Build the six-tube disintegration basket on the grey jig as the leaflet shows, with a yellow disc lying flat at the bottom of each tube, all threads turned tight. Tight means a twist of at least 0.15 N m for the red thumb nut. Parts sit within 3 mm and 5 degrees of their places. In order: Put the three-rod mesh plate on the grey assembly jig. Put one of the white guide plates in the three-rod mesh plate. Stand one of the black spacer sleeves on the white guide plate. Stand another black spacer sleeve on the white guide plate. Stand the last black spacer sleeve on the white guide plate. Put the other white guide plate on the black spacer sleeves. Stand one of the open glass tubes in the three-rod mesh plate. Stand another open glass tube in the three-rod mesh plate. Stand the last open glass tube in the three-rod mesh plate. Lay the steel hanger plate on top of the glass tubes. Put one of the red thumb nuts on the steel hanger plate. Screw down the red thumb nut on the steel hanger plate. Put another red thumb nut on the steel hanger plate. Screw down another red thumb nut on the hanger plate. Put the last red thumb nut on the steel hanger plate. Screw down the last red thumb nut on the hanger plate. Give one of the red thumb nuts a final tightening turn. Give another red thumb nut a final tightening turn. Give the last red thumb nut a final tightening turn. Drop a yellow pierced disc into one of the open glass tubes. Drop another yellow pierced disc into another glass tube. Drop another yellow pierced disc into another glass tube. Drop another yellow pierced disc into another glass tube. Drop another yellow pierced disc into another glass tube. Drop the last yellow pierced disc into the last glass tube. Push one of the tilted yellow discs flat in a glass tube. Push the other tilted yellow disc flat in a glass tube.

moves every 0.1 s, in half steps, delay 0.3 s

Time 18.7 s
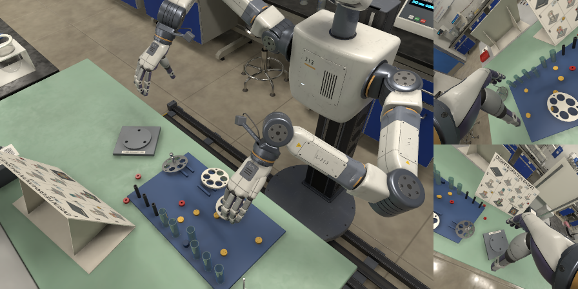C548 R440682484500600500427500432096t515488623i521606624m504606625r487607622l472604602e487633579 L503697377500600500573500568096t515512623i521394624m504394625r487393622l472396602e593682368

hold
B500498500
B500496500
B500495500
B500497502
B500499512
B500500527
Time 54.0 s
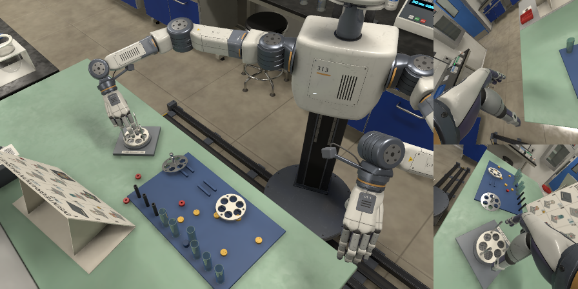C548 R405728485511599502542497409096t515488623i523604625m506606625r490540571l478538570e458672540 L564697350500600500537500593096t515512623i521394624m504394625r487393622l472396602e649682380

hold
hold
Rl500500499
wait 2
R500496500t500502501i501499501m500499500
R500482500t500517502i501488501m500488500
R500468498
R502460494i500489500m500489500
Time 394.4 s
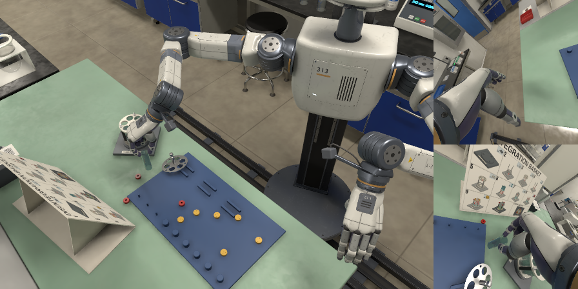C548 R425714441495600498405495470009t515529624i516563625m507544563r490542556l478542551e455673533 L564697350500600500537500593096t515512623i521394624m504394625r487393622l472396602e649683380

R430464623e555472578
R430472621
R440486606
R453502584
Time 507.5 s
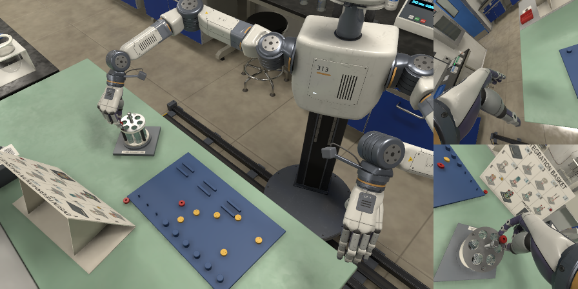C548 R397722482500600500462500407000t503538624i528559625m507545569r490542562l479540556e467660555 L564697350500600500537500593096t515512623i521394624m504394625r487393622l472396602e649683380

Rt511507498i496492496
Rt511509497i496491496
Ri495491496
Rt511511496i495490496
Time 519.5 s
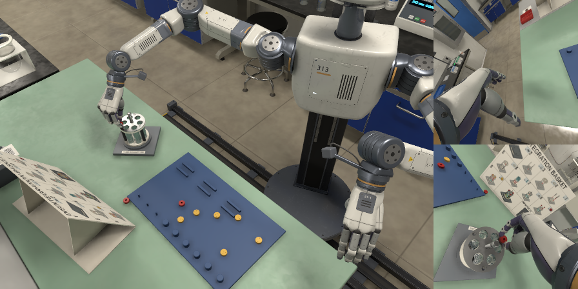C548 R398723482500600500462500407000t506537625i526557625m507545569r490542562l479540556e467660555 L564697350500600500537500593096t515512623i521394624m504394625r487393622l472396602e649683380

Ri496489496
Rt508513495i497488496
Rt507514495
Rt502499500i498501500
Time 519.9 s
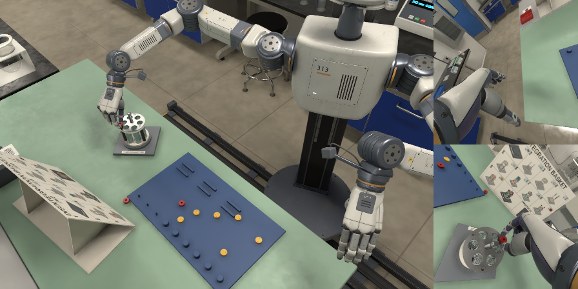C548 R397723482500600500462500407004t512534625i519561626m507545569r490542562l479540556e467660555 L564697350500600500537500593096t515512623i521394624m504394625r487393622l472396602e649683380

Rt501496500i499504500
Rt500495500i499505500
Rt497497500i503503500
Rt491500500i508500500
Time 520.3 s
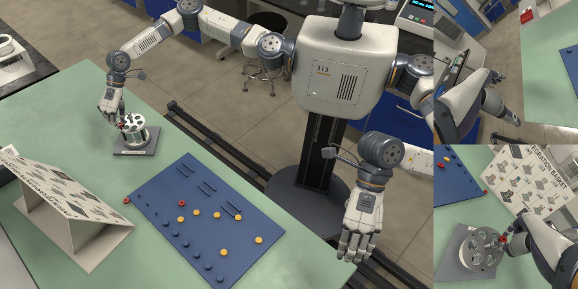C548 R397723482500600500462500407006t516533625i515563626m507545569r490542562l479540556e467660555 L564697350500600500537500593096t515512623i521394624m504394625r487393622l472396602e649683380

Rt487504500i513496500
Rt487507500i511494500
Rt495508499i505493499
Rt504510499i498490498
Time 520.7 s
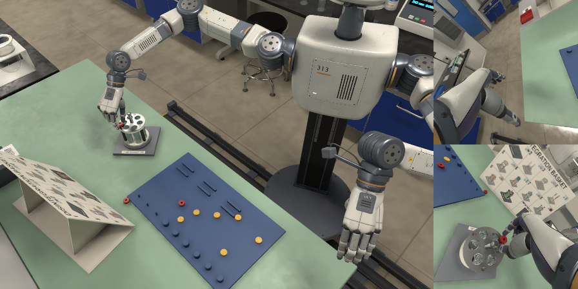C548 R397723482500600500462500407011t510530625i521566626m507545569r490542562l479540556e467660555 L564697350500600500537500593096t515512623i521394624m504394625r487393622l472396602e649683380

R500502500t510512498i494488497
Rt511508499
hold
Rt510507499i496492497
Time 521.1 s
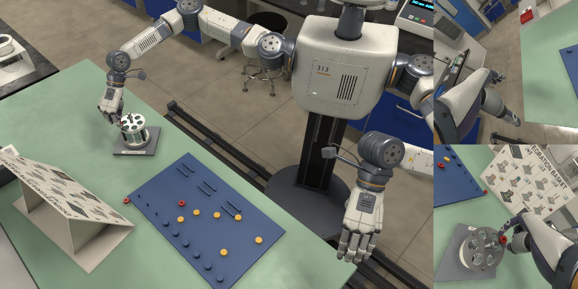C548 R397723482500600500462500408000t503538624i528558625m507545569r490542562l479540556e467660555 L564697350500600500537500593096t515512623i521394624m504394625r487393622l472396602e649683380

Rt511508498i495492496
Rt511508497i494491496
Rt512509496i495491496
Rt511511496i495490496
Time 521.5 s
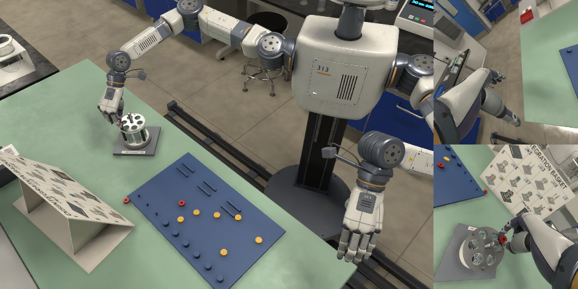C548 R397723482500600500462500408000t506538625i526558626m507545569r490542562l479540556e467660555 L564697350500600500537500593096t515512623i521394624m504394625r487393622l472396602e649683380

Rt511512496
Ri498488496
Rt504500500i498500500
Rt503498500i499502500
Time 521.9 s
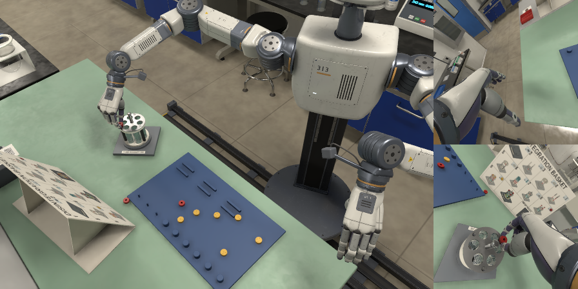C548 R397723482500600500462500407004t511534624i519561626m507545569r490542562l479540556e467660555 L564697350500600500537500593096t515512623i521394624m504394625r487393622l472396602e649683380

Rt502496500i499504500
Rt499497499i501503499
Rt493498499i506501499
Rt488502500i511498500
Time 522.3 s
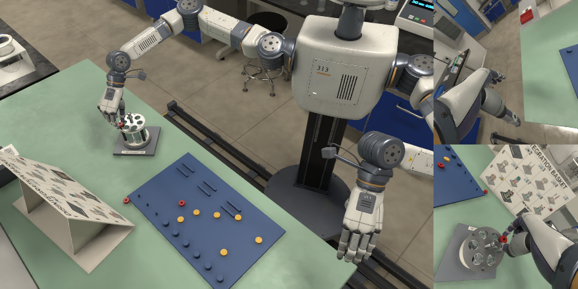C548 R397723482500600500462500407007t516532625i515564626m507545569r490542562l479540556e467660555 L564697350500600500537500593096t515512623i521394624m504394625r487393622l472396602e649683380

Rt487506500i512495500
Rt492507500i508494500
Rt500509499i501492499
Rt507511499i495489498
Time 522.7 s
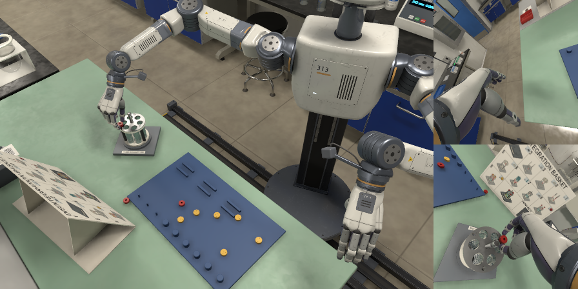C548 R397723482500600500462500407010t510530624i522566625m507545569r490542562l479540556e467660555 L564697350500600500537500593096t515512623i521394624m504394625r487393622l472396602e649683380

Rt510512498i494487497
Rt510508499i495491497
Rt510508499
Rt510508498i495492496
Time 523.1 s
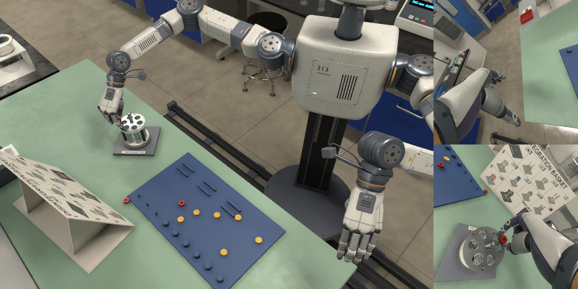C548 R397723482500600500462500408000t504538624i528558625m507545569r490542562l479540556e467660555 L564697350500600500537500593096t515512623i521394624m504394625r487393622l472396602e649683380

Rt511509497i495491496
Rt511509496i494491496
Rt512510496i495490496
Ri496489496
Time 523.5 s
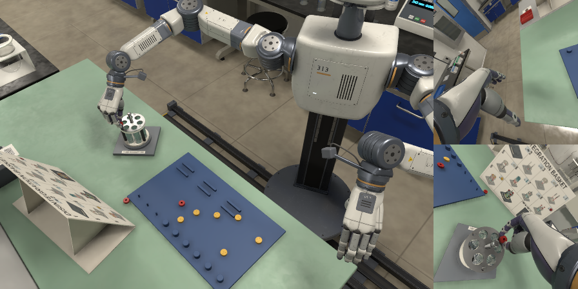C548 R397723482500600500462500408000t506537625i525558626m507545569r490542562l479540556e467660555 L564697350500600500537500593096t515512623i521394624m504394625r487393622l472396602e649683380

Rt510513496i497488496
hold
Rt503499500i498501500
Rt502496500i499504500
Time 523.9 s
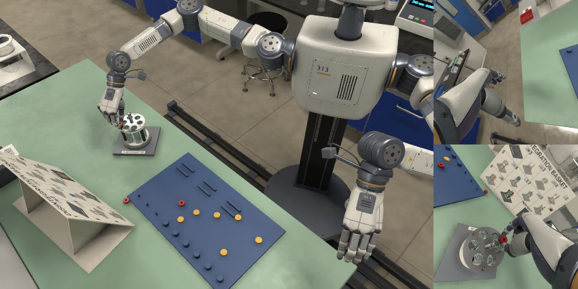C548 R397723482500600500462500407004t512534624i519562626m507545569r490542562l479540556e467660555 L564697350500600500537500593096t515512623i521394624m504394625r487393622l472396602e649683380

Ri500504500
Rt496498499i504503499
Rt490501500i509499500
Rt486505500i512496500
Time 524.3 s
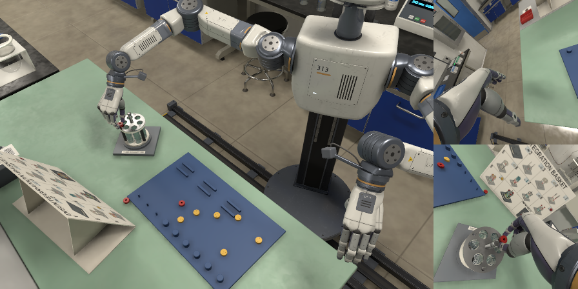C548 R397723482500600500462500407008t516532625i515564626m507545569r490542562l479540556e467660555 L564697350500600500537500593096t515512623i521394624m504394625r487393622l472396602e649683380

Rt489506500i511494500
Rt497508499i504493499
Rt505510499i497490498
Rt510512498i494487497
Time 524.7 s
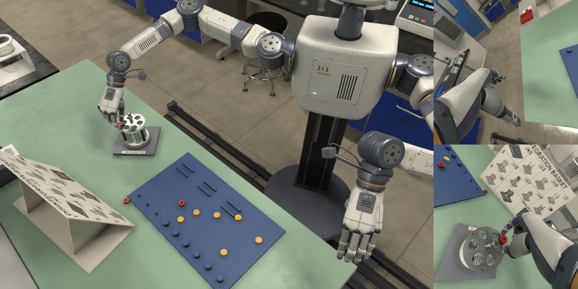C548 R397723482500600500462500408009t507531625i524565626m507545569r490542562l479540556e467660555 L564697350500600500537500593096t515512623i521394624m504394625r487393622l472396602e649683380

Rt511508499i495491498
hold
Rt510508498i495492496
Rt511508498i495491496
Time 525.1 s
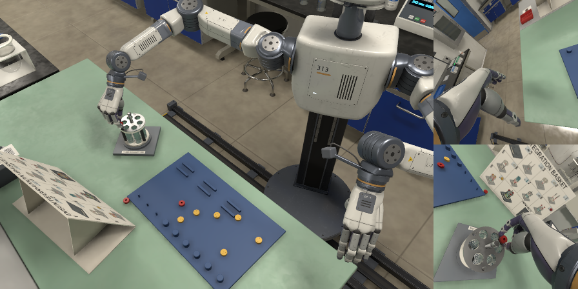C548 R397723482500600500462500408000t504538624i527557625m507545569r490542562l479540556e467660555 L564697350500600500537500593096t515512623i521394624m504394625r487393622l472396602e649683380

Rt511509497i495491496
Rt512510496i495490496
Ri495489496
Rt511512496
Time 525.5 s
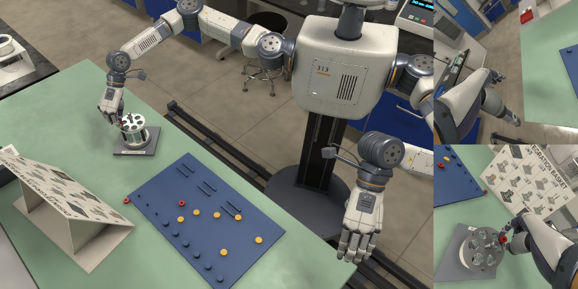C548 R397723482500600500462500407001t506536625i524559626m507545569r490542562l479540556e467660555 L564697350500600500537500593096t515512623i521394624m504394625r487393622l472396602e649683380

Rt509514496i498488496
Rt504500500i498501500
Rt502498500i499503500
Rt500496499i499504499
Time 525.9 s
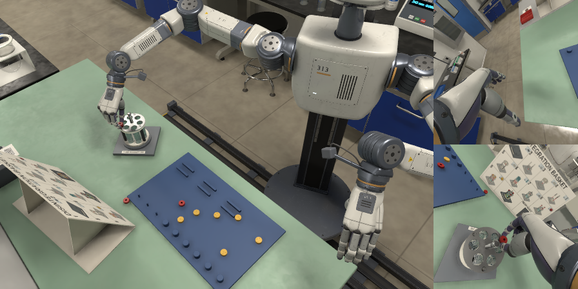C548 R397723482500600500462500407005t513533625i517562626m507545569r490542562l479540556e467660555 L564697350500600500537500593096t515512623i521394624m504394625r487393622l472396602e649683380

Rt498497499i502503499
Rt492499500i507501500
Rt488503500i512497500
Rt487507500i512494500
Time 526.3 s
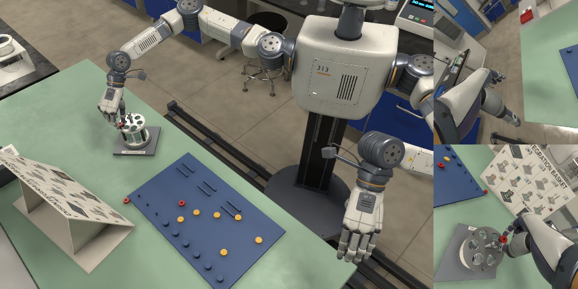C548 R397723482500600500462500407009t516531625i515565626m507545569r490542562l479540556e467660555 L564697350500600500537500593096t515512623i521394624m504394625r487393622l472396602e649683380

Rt493508500i506493500
Rt501510499i499491499
Rt508512498i494488497
Rt510511498i494488496
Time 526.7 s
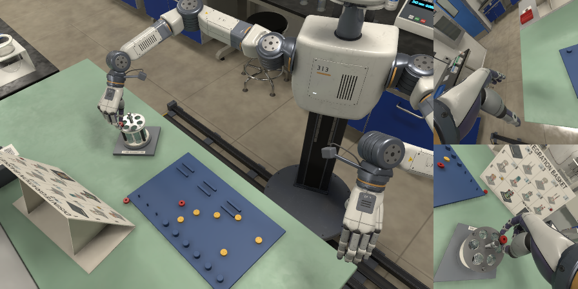C548 R397723482500600500462500408005t503533624i529562625m507545569r490542562l479540556e467660555 L564697350500600500537500593096t515512623i521394624m504394625r487393622l472396602e649683380

Rt511507499i496492497
Ri496493497
Rt511507498
Rt511509497i495491496
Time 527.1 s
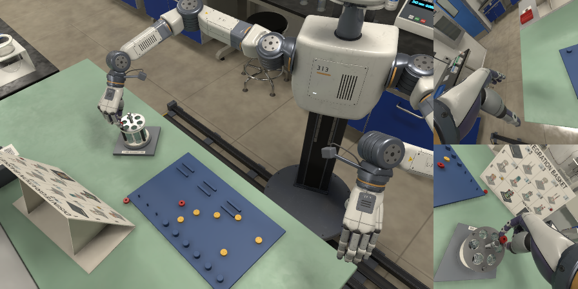C548 R397723482500600500462500407000t504539624i526557625m507545569r490542562l479540556e467660555 L564697350500600500537500593096t515512623i521394624m504394625r487393622l472396602e649683380

Rt511510496i495491496
Rt511511496i495490496
Rt510512496i496489496
Rt509513496
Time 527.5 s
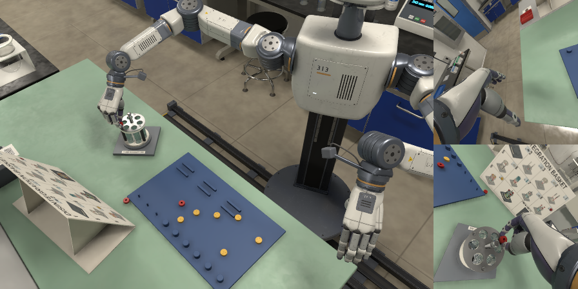C548 R397723482500600500462500407001t508536625i523560626m507545569r490542562l479540556e467660555 L564697350500600500537500593096t515512623i521394624m504394625r487393622l472396602e649683380

hold
Rt502498499i498502500
Rt502495499i499505500
Rt500496500
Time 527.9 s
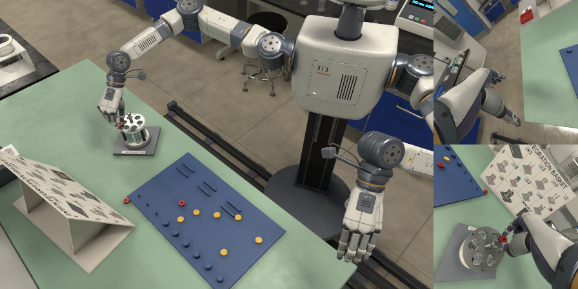C548 R397723482500600500462500407004t514534625i517562626m507545569r490542562l479540556e467660555 L564697350500600500537500593096t515512623i521394624m504394625r487393622l472396602e649683380

Rt495498500i505502500
Rt489502500i510499500
Rt486505500i512495500
Rt491507500i509493500
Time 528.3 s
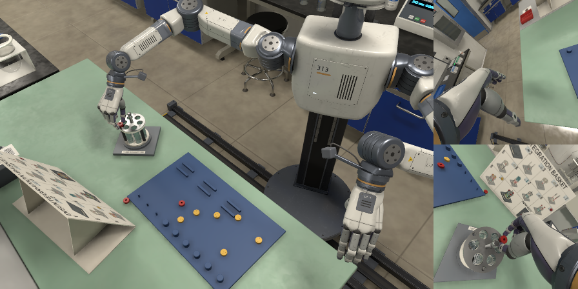C548 R398723482500600500462500407011t516530624i516566626m507545569r490542562l479540556e467660555 L564697350500600500537500593096t515512623i521394624m504394625r487393622l472396602e649683380

Rt498508500i502492499
Rt506511499i496489498
Rt510512498i494488496
Rt510507499i495492497
